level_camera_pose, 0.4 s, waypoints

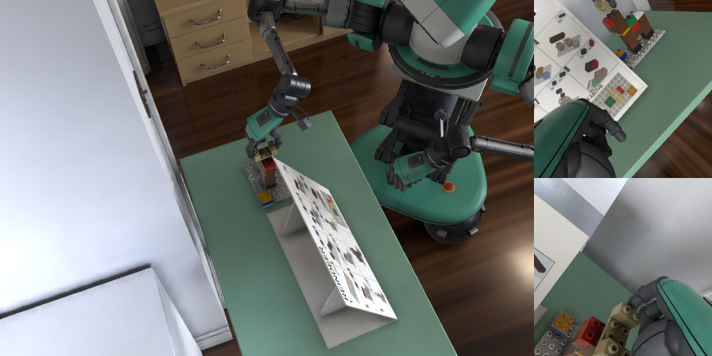R -120 1368 953, 0 100 0, -92 0 -38, 38, tips 15 12 125, 14 85 125, 6 45 63, -10 43 56, -22 42 51. L 245 1424 870, -3 100 2, 100 3 6, 30, tips 15 -16 124, 15 -77 125, 7 -44 74, -10 -40 66, -22 -39 59. Base. Camera 1546, -7 84 53, 100 8 0
R470842488500600500408500462038t500500500i500500500m500500500r500500500l500500500 L561856468497600502600503506030t500500500i500500500m500500500r500500500l500500500 B500500500

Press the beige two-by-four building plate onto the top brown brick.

R470844488500600500408500461023t499518497i502482498m500499500r500499500l501499500 L561856468497600502600503506029i500499500
